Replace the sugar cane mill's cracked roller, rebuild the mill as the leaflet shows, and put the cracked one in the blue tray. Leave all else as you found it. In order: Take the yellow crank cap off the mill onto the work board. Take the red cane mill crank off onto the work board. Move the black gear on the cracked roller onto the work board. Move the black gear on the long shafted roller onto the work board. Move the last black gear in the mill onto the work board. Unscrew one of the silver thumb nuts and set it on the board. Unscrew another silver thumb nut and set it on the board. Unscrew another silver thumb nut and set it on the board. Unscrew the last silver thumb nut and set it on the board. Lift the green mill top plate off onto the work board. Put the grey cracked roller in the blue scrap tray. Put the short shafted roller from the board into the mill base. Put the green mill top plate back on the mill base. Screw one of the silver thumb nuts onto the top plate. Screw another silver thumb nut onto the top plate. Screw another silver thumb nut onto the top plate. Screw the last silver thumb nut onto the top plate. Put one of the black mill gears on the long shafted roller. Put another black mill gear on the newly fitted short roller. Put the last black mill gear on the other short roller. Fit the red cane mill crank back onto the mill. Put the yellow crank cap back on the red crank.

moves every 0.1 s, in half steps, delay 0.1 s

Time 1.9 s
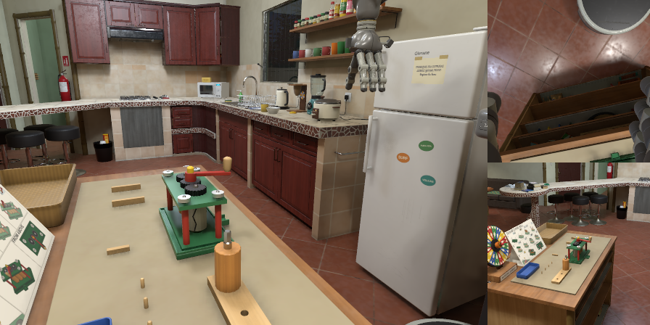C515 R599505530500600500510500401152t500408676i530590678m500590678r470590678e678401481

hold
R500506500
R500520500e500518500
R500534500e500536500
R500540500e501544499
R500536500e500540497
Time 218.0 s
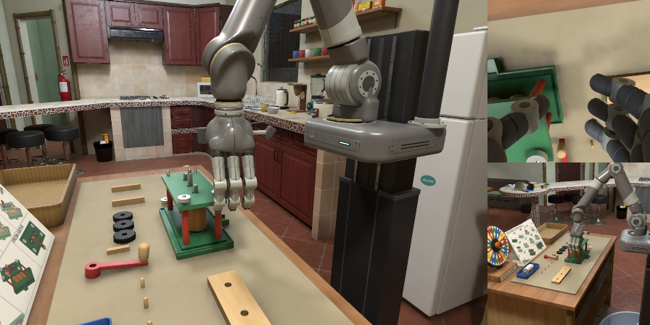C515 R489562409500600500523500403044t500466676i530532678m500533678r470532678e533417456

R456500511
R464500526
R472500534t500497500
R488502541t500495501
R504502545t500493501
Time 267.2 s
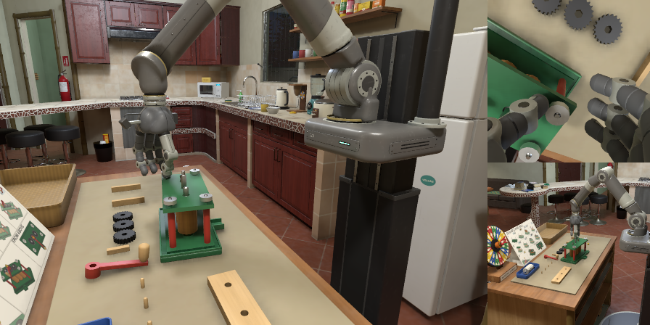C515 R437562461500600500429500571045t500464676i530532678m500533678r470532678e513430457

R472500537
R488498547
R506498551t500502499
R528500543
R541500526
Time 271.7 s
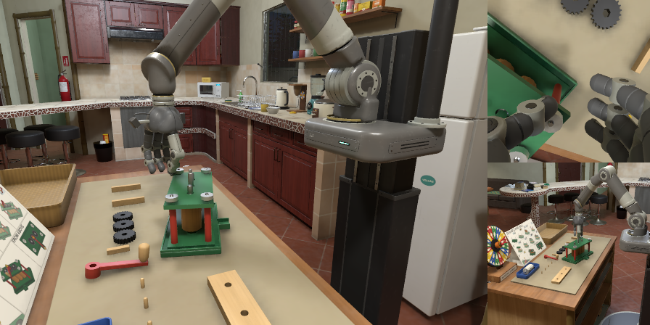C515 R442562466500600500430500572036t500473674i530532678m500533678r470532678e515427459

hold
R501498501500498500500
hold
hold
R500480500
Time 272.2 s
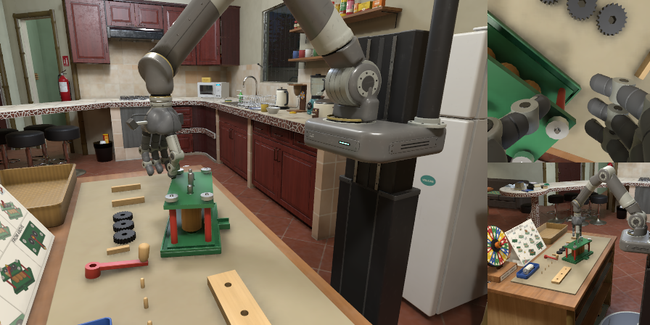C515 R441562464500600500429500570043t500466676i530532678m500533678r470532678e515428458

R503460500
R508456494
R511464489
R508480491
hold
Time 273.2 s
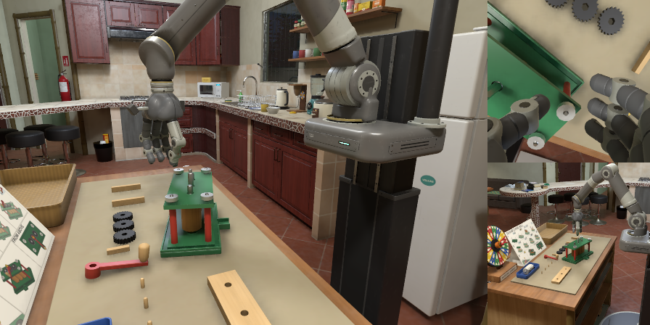C515 R443552462500600500430500571044t500466676i530532678m500533678r470532678e522423458

R546502539500516500500
R532526531500514500500
R511534511500508500500
R501526499500504500500
hold
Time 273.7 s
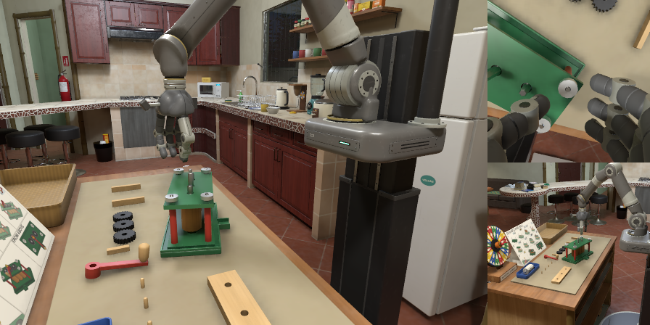C515 R450552468500600500439500579044t500466676i530532678m500533678r470532678e526420460

hold
hold
R497520500
R497540500
R499542499
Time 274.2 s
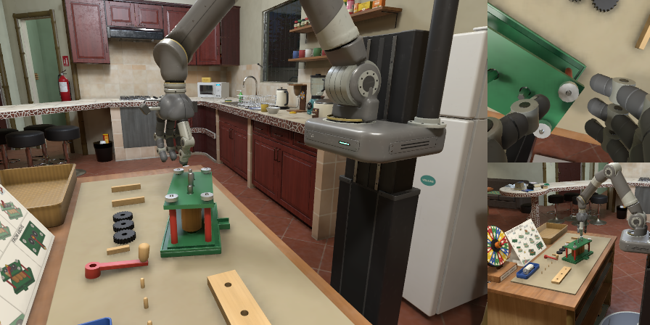C515 R450555468499600500439500579044t500466676i530532678m500533678r470532678e524421460

R494532500
R477516500500500500500
R456504502
R452500512
R462500525
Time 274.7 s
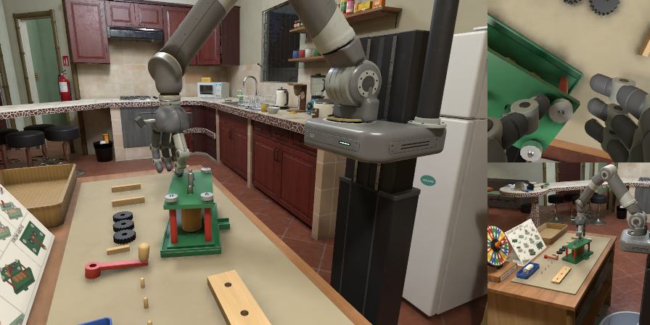C515 R445562468500600500439500579044t500466676i530532678m500533678r470532678e517426459

R477500536
R487500543
R504500545
R522500541t500502499
R539500532
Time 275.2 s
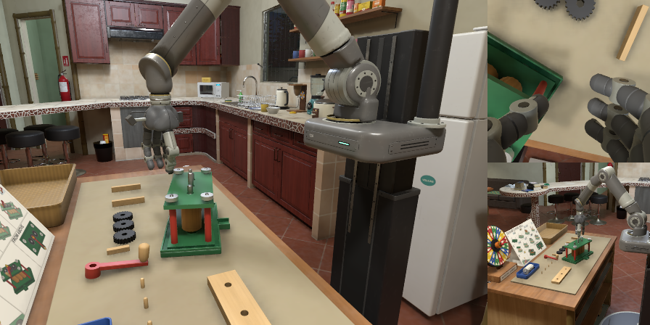C515 R438562476500600500440500580044t500466676i530532678m500533678r470532678e513429462

R544500515t500499500
R544502495t500498501
R538500481t500497501
R528500468
R515500459t500494501
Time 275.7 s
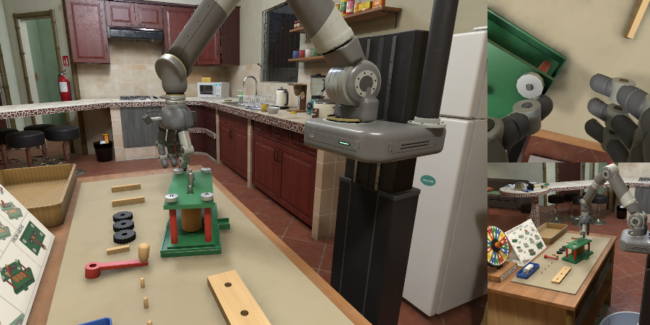C515 R448562480500600500439500580040t500469675i530532678m500533678r470532678e518424464

R496500455
R482500458t500494501
R483502475t500497501
hold
Rt500501500
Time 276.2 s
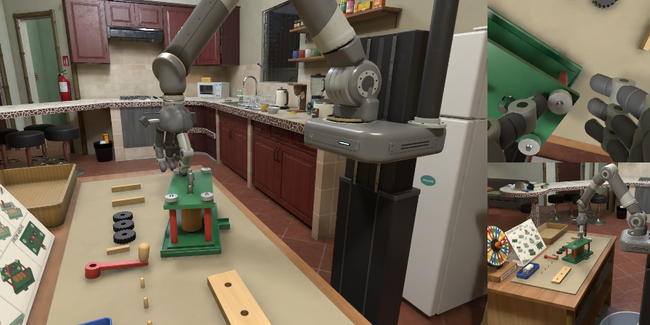C515 R448562470500600500439500579047t500463676i530532678m500533678r470532678e519424460

Rt500503499
R501500499
R504500493
R508498489t500501500i500497500m500497500r500497500
R508498489t500502500i500499500m500498499r500499500
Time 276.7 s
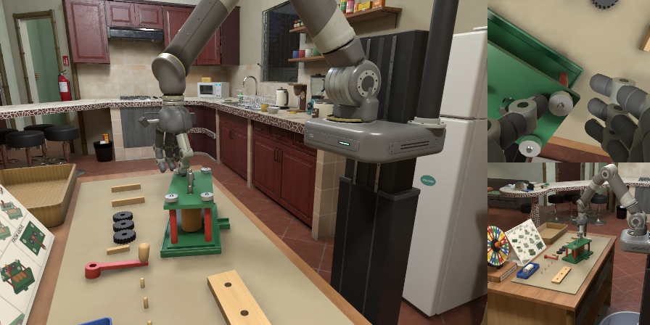C515 R449562469500600500439500579045t500464676i530532678m500533678r470532678e519424460

R507500493t500505499i500497500m500496499r500498500
Rt500500501i500501500m500499500r500501500
R501500499t500503500i500498500m500498500r500498500
Ri500497500m500498500r500497500
Rt500511500i500489500m500489500r500489500
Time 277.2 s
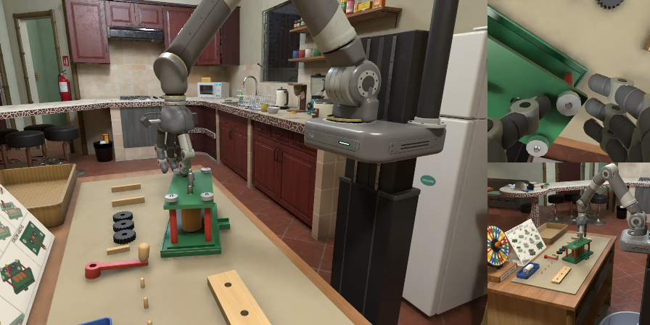C515 R450562468500600500439500579040t500466676i530530678m500530678r470531678e520424459

Rt500509500i500494500m500494500r500493500
Rt500503499i500499500m500499500r500499500
Rt500503498i500501499m500499499r500501499
Rt500504498i500500499m500498499r500500499
R500500500500508500500t500506498i500497499m500496499r500497499
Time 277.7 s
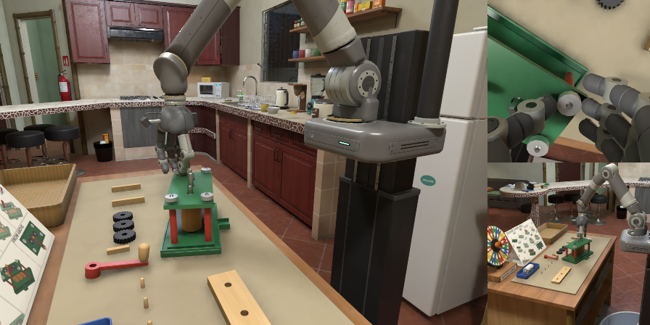C515 R450562468500600500439500579027t500474675i530524677m500525678r470524677e520424459

R500500500500544500500m500496499
R499500501500584500500t500504499m500496499r500498500
R497500500500602500500i500498500m500496499e501508470
R497500500500606500500t500504499r500499500
R497500500500606500500i500498500m500495499r500498500
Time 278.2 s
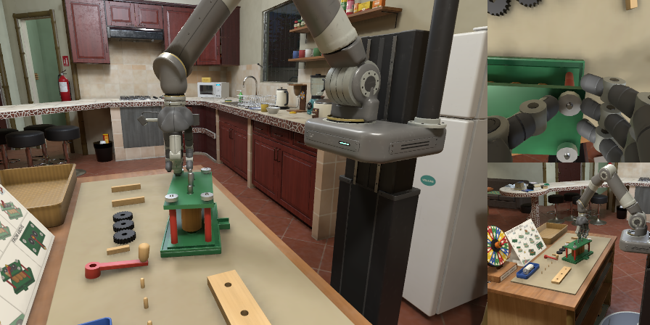C515 R450562468500600500498500600024t500477674i530521677m500524678r470522677e520425454

R497500500500606500500t500505499
R499500501500606500500
R499502501500606500500i500499500m500494498r500499500
R499502501501606499500m500493498
R500500503501606499500i500499500r500499500
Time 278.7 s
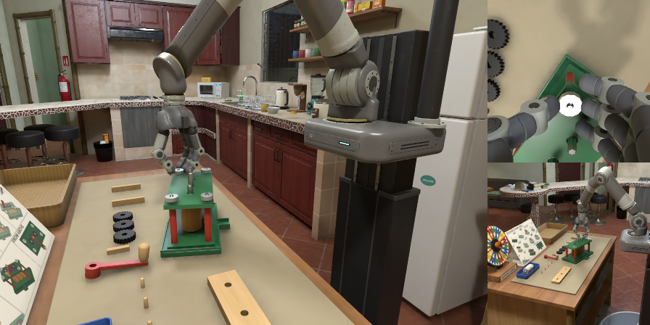C515 R450562468500600499584500555023t500478674i530520677m500524678r470520677e521429443

R501502501500604500500
R501502501500598500500t500503500m500494499
R501502499501562499500t500501500m500498500
R499502496t500499500i500501500m500501500r500501500
R499502499500502500500t500498500i500503500m500502500r500503500
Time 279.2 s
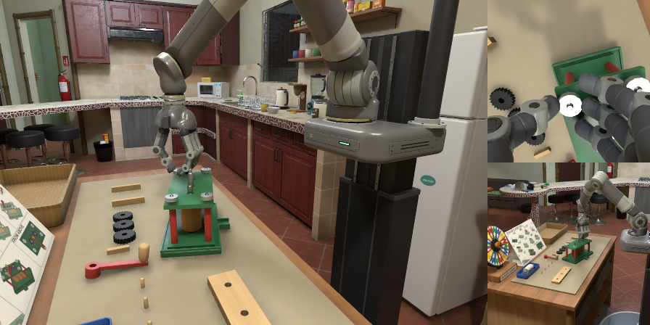C515 R450562468500600500598500480024t500478674i530519677m500525679r470519677e521436431

Rt500496500i500505500m500503499r500505500
Rt500495500i500505500m500504499r500506500
Rt500492501i500510501m500507500r500510501
Rt500492501m500505500
Rt500493501i500507501r500506501
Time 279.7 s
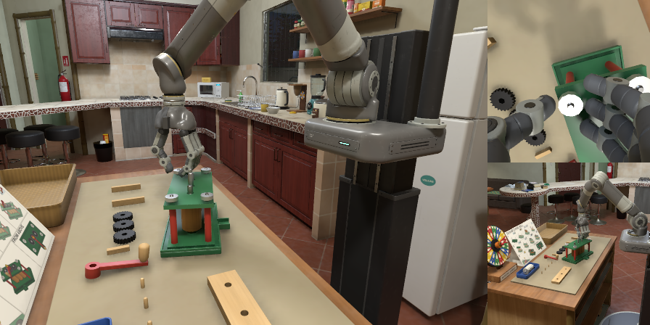C515 R449562468500600500598500481036t500471675i530527677m500531678r470527677e521436430

Rr500503501
hold
Ri500501500r500501500
Rr500501500
hold
Ri500501500
R501496501
R501480501
R500464500
